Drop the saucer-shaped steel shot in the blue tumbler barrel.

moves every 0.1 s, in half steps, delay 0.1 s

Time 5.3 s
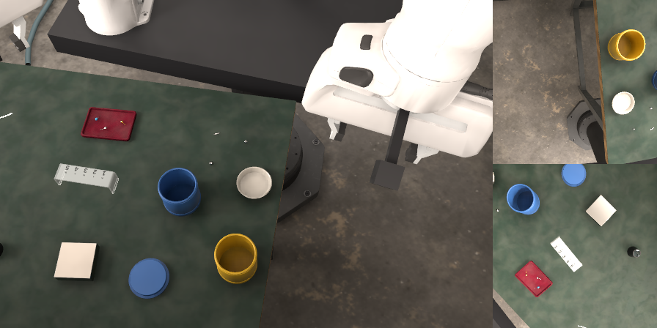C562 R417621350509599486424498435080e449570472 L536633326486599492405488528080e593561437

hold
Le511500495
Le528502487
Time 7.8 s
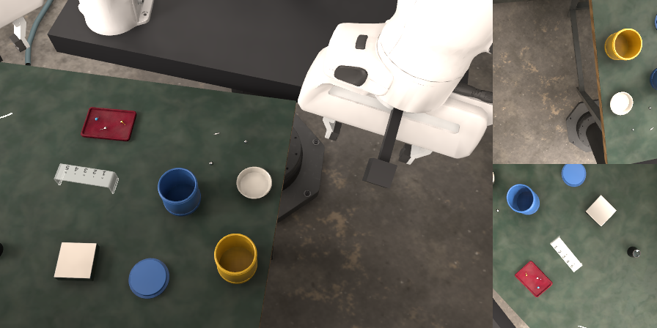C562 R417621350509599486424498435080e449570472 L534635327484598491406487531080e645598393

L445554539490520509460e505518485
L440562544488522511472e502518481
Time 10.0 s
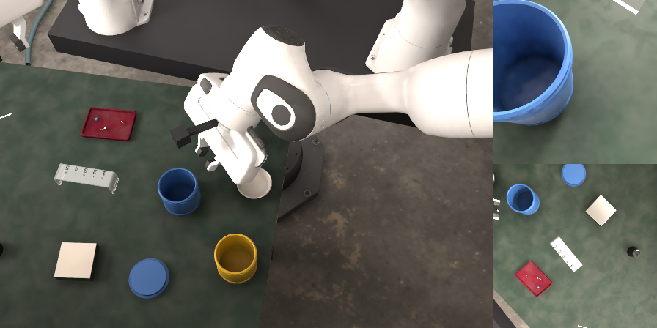C562 R417621350509599486424498435080e449570472 L475704360451582470448500585022e602615353

L507518503
L507518505
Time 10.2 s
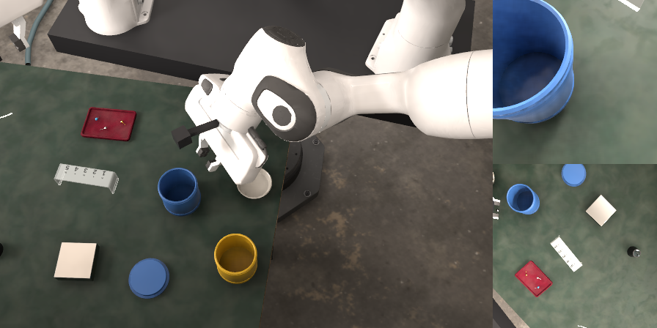C562 R417621350509599486424498435080e449570472 L476705360451582470448500585022e603615353

L505514503
L502512502
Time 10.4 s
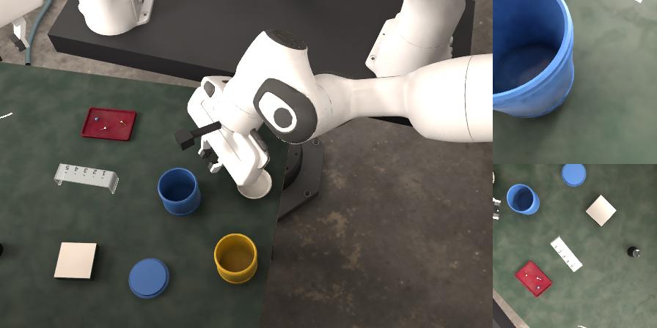C562 R417621350509599486424498435080e449570472 L477707361451582470448500585022e603616352

L500508500
L500504500
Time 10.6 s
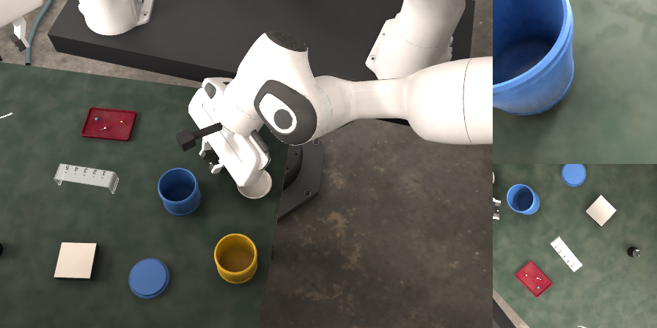C562 R417621350509599486424498435080e449570472 L477708361451582470448500585022e602617352

hold
L500502500
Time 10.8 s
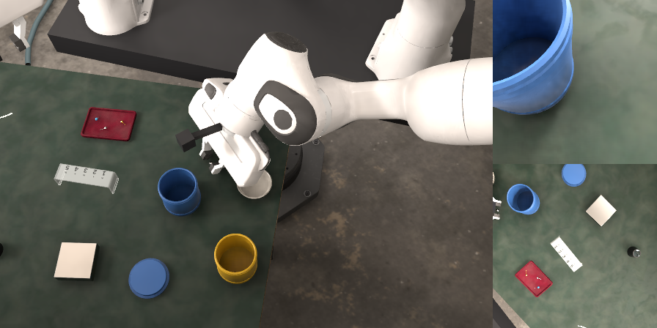C562 R417621350509599486424498435080e449570472 L477709361451582470448500585022e602617352

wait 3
L500500500500500500478
hold
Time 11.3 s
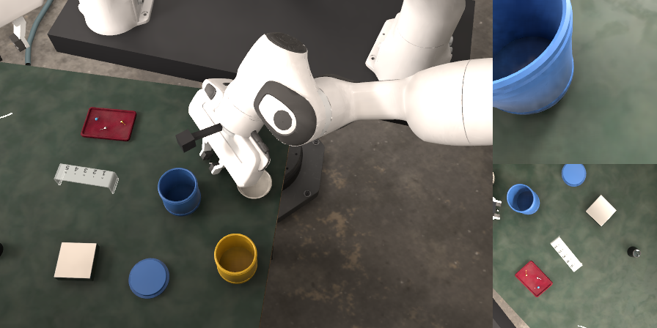C562 R417621350509599486424498435080e449570472 L477709361451582470448500585022e602617352

hold
hold
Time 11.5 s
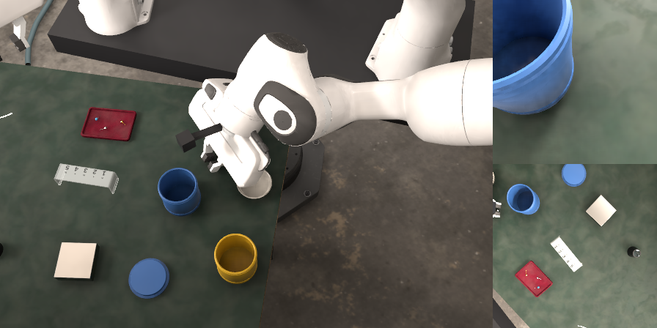C562 R417621350509599486424498435080e449570472 L477709361451582470448500585005e602617352

hold
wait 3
L500486500
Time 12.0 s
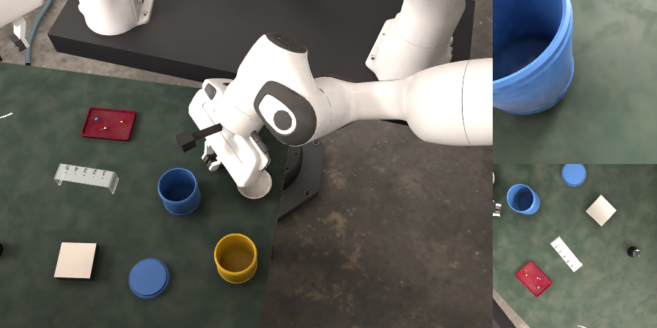C562 R417621350509599486424498435080e449570472 L477709361451582470448500585005e602617352

L500468498
L494450491500498500500e511476512
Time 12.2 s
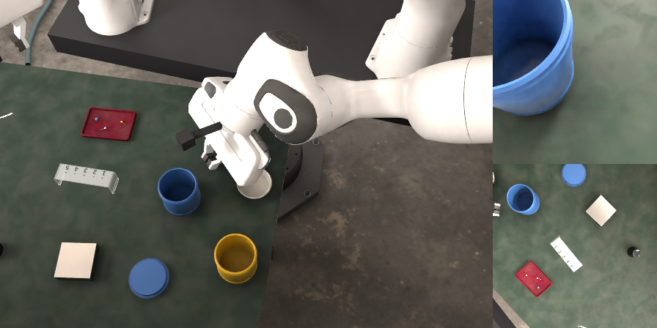C562 R417621350509599486424498435080e449570472 L477707361451582470448500585005e602616352

L488438482498496502500
L478434466498496502500
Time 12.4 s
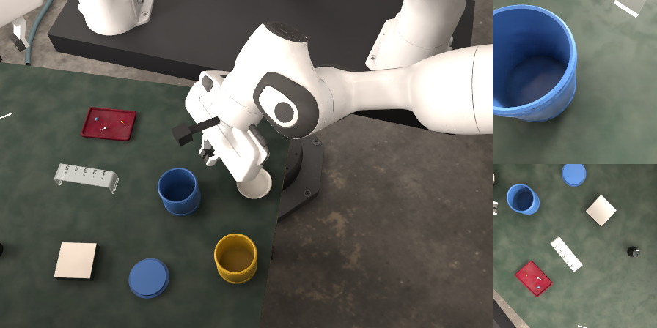C562 R417621350509599486424498435080e449570472 L476701360451582470447500585005e604614353

L466436452498496502500
L460454443498494502500
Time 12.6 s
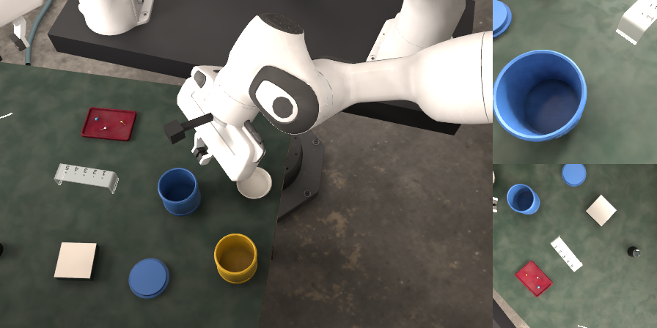C562 R417621350509599486424498435080e449570472 L473693355451581468446500584005e604610355

L463474445497496503500e482508492
L469494454497496503500
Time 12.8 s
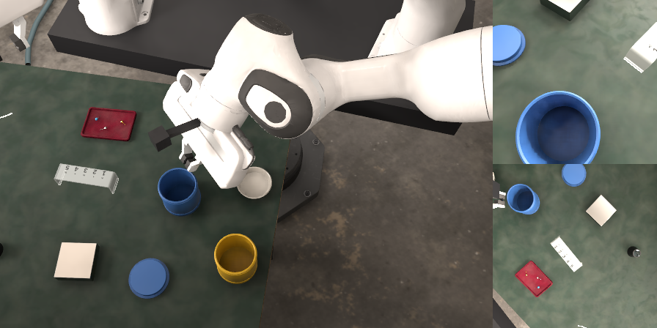C562 R417621350509599486424498435080e449570472 L470689350451581467444500583005e602608355

L478508466
L488512482
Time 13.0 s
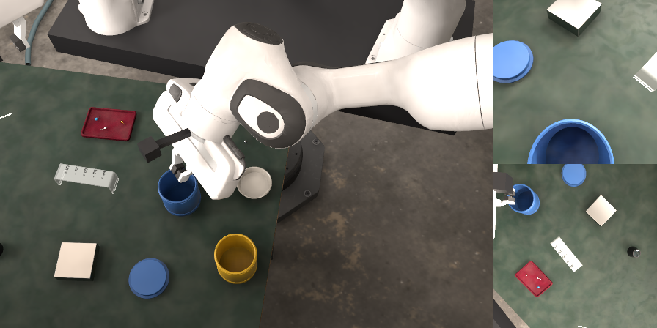C562 R417621350509599486424498435080e449570472 L466688345451580466443500582005e600610354

L496512493
L500508498
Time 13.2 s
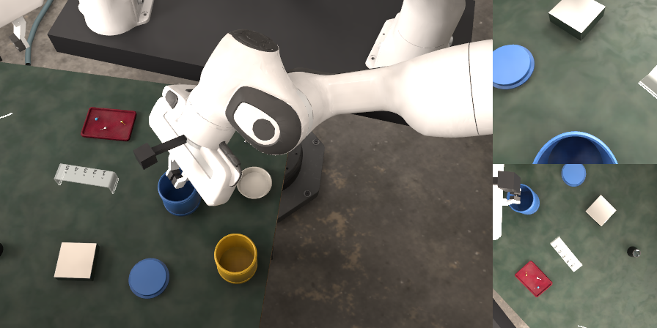C562 R417621350509599486424498435080e449570472 L464690343451580465443500582005e598612353

hold
hold
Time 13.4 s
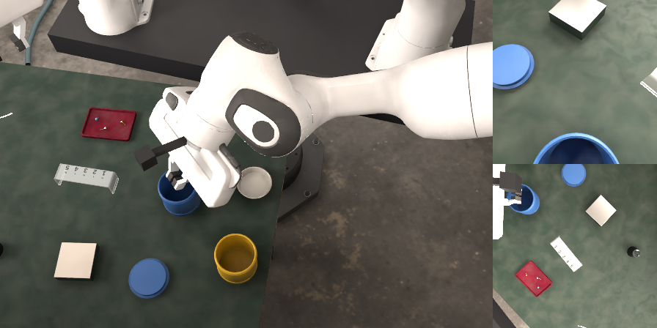C562 R417621350509599486424498435080e449570472 L464691342451580465443500582005e598612353

hold
L500514500
L498526500
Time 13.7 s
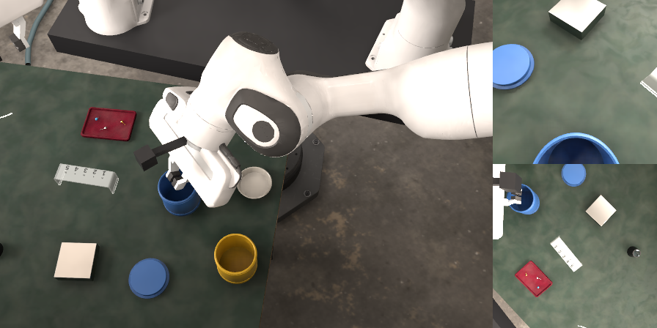C562 R417621350509599486424498435080e449570472 L464691342451580465443500582005e598612353

L498526500
L500520502500500500511
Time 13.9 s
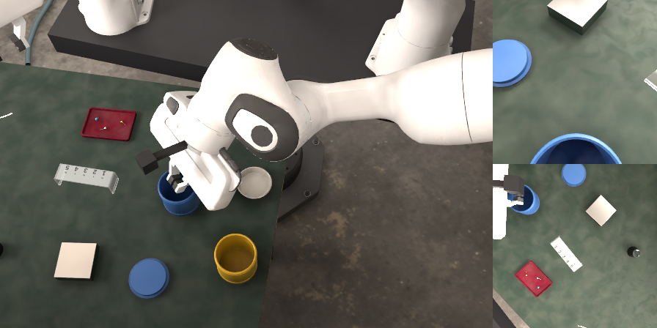C562 R417621350509599486424498435080e449570472 L464694342451580465443500582005e597614352

hold
hold
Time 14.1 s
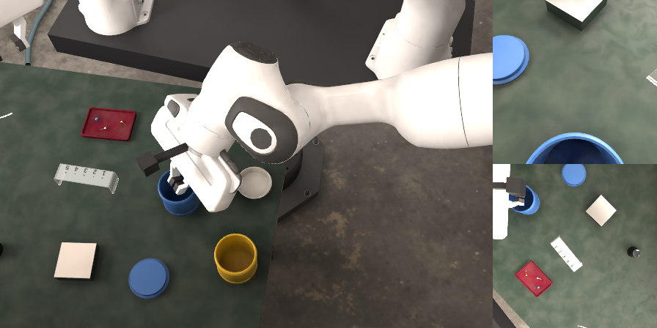C562 R417621350509599486424498435080e449570472 L464696343451580465443500582005e597615351

L500500500
hold
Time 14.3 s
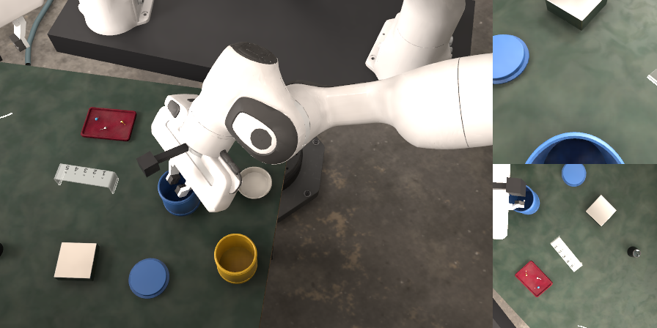C562 R417621350509599486424498435080e449570472 L464696343451580465443500582016e597615351

hold
hold
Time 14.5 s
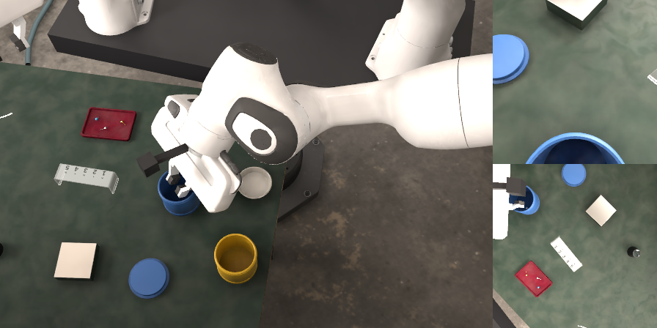C562 R417621350509599486424498435080e449570472 L464696343451580465443500582016e596615351

hold
L500482500
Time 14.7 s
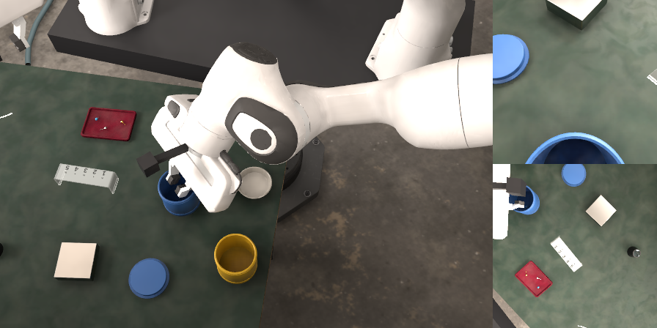C562 R417621350509599486424498435080e449570472 L464696343451580465443500582016e596615351

L502460500500500500540
L505440503500500500540e520472514
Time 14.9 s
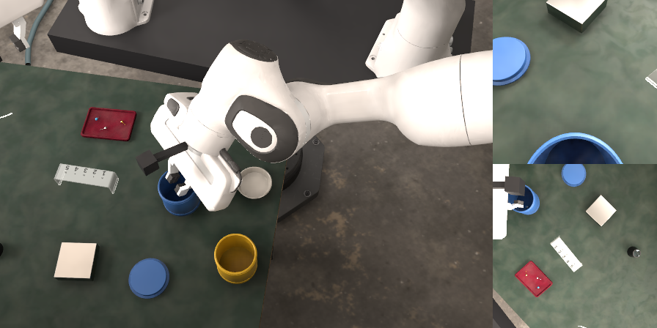C562 R417621350509599486424498435080e449570472 L464693343451580465443500582016e597614352

L505428505500500500540
L510428506500500500540
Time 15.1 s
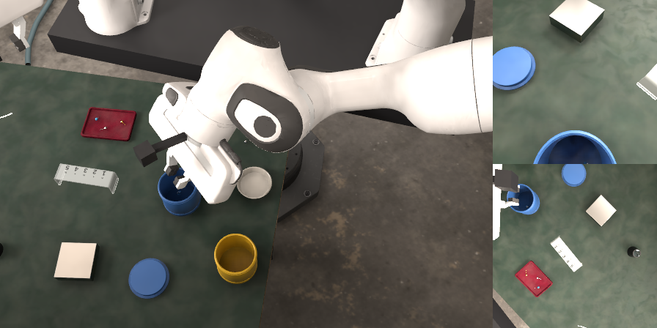C562 R417621350509599486424498435080e449570472 L465686343451580465443500582018e599611353

L512436509500500500540
L514454507500500500530
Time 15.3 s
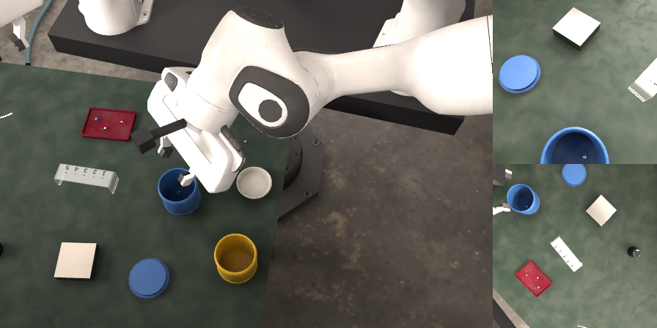C562 R417621350509599486424498435080e449570472 L466678344451580465443500582056e601606356

L510470506
L503486503
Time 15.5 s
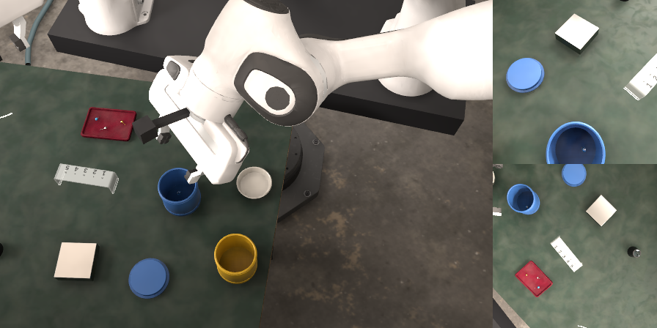C562 R417621350509599486424498435080e449570472 L468673345451580465443500582080e604603358

hold
hold
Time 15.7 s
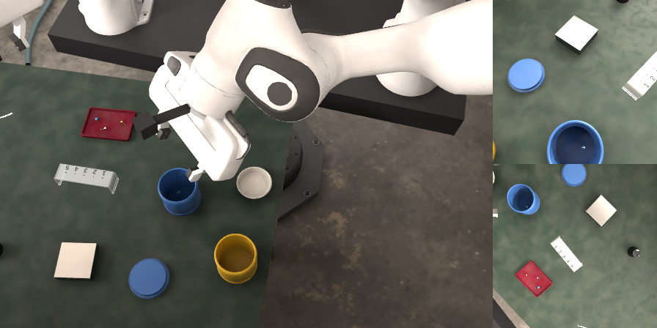C562 R417621350509599486424498435080e449570472 L468672345451580465443500582080e605602359

L500500500
hold
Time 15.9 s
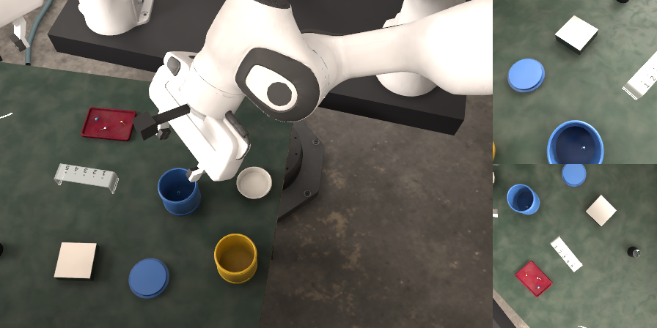C562 R417621350509599486424498435080e449570472 L468672345451580465443500582080e605602359

hold
hold
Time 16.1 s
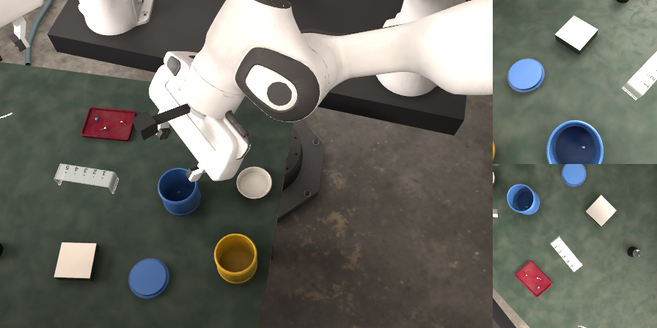C562 R417621350509599486424498435080e449570472 L468672345451580465443500582080e605602359

hold
hold
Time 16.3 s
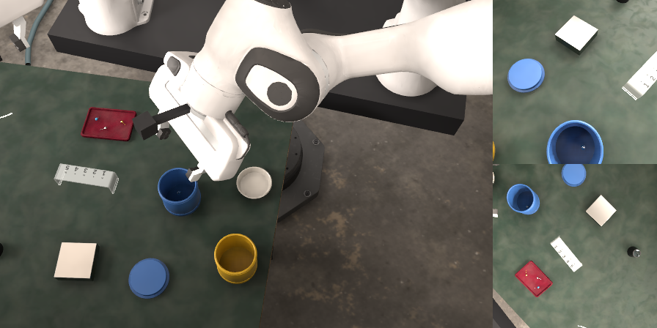C562 R417621350509599486424498435080e449570472 L468672345451580465443500582080e605602359

done
